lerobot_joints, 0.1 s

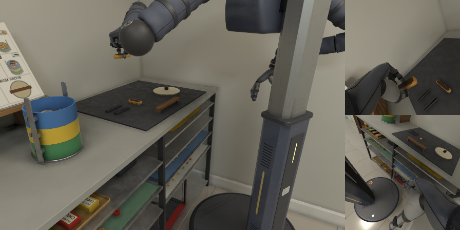R joints -52 30 1 129 50 -63 -34, 118 -201 879, -38 7 -92, 63 74 -21, 96, tips 15 -12 123, 21 106 124, 4 106 125, -13 107 122, -28 104 102. L joints -11 57 4 129 24 -69 47, 467 383 1083, 20 5 -98, -95 -24 -21, 10, tips 15 -30 124, 15 -65 125, 7 -45 67, -10 -41 59, -22 -41 54. Torso joints 869. Base. Camera -576 800 1253, 77 -51 -39, -55 -84 0
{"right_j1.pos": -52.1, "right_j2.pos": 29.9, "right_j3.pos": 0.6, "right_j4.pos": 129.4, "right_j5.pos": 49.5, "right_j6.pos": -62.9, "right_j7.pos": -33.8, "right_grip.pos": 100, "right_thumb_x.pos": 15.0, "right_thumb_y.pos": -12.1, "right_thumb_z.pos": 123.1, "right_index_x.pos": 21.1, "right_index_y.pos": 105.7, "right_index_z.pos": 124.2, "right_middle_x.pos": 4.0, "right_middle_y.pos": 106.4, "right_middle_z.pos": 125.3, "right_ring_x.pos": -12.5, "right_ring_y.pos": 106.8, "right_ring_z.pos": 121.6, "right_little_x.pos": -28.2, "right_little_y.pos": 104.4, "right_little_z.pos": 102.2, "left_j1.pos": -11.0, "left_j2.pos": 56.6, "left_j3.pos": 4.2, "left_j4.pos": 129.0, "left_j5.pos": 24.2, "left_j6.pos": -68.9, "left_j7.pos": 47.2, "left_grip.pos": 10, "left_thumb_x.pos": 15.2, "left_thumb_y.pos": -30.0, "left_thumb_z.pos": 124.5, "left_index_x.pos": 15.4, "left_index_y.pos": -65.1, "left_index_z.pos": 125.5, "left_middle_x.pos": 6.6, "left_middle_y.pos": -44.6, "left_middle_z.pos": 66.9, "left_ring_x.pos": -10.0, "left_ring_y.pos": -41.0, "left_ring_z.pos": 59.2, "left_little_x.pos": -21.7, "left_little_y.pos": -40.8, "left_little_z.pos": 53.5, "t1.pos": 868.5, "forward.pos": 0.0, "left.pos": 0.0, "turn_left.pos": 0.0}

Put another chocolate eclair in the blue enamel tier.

{"right_j1.pos": -52.1, "right_j2.pos": 29.9, "right_j3.pos": 0.7, "right_j4.pos": 129.5, "right_j5.pos": 49.5, "right_j6.pos": -62.9, "right_j7.pos": -33.8, "right_grip.pos": 100, "right_thumb_x.pos": 14.9, "right_thumb_y.pos": -12.0, "right_thumb_z.pos": 123.1, "right_index_x.pos": 21.1, "right_index_y.pos": 105.6, "right_index_z.pos": 124.3, "right_middle_x.pos": 3.9, "right_middle_y.pos": 106.3, "right_middle_z.pos": 125.3, "right_ring_x.pos": -12.6, "right_ring_y.pos": 106.7, "right_ring_z.pos": 121.6, "right_little_x.pos": -28.2, "right_little_y.pos": 104.3, "right_little_z.pos": 102.2, "left_j1.pos": -23.9, "left_j2.pos": 57.3, "left_j3.pos": 19.5, "left_j4.pos": 127.7, "left_j5.pos": 27.8, "left_j6.pos": -65.6, "left_j7.pos": 46.0, "left_grip.pos": 0, "left_thumb_x.pos": 15.3, "left_thumb_y.pos": -37.5, "left_thumb_z.pos": 123.0, "left_index_x.pos": 16.2, "left_index_y.pos": -58.0, "left_index_z.pos": 123.8, "left_middle_x.pos": 6.6, "left_middle_y.pos": -44.6, "left_middle_z.pos": 66.8, "left_ring_x.pos": -10.1, "left_ring_y.pos": -41.2, "left_ring_z.pos": 59.1, "left_little_x.pos": -21.4, "left_little_y.pos": -40.8, "left_little_z.pos": 53.4, "t1.pos": 868.5, "forward.pos": 0.0, "left.pos": 0.2, "turn_left.pos": 0.0}
